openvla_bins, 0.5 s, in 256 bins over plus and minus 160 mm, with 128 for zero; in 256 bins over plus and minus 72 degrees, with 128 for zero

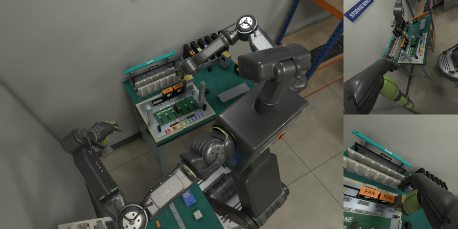R 45 -205 1320, 1 52 85, -26 -82 51, 38, tips 15 21 124, 24 73 125, 7 74 125, -10 40 65, -21 39 59. L -241 108 957, 4 53 85, -37 80 -48, 96, tips 15 12 123, 21 -106 124, 4 -106 125, -13 -107 122, -28 -104 102. Base. Camera 1136, -2 -53 -85

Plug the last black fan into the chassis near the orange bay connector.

223 90 148 129 152 166 102 128 128 128 128 128 128 128 128 128 128 128 128 128 128 128 128 128 128 128 128 128 255 128 128 128 128 128 128 128 128 128 128 128 128 128 128 128 128 128 128
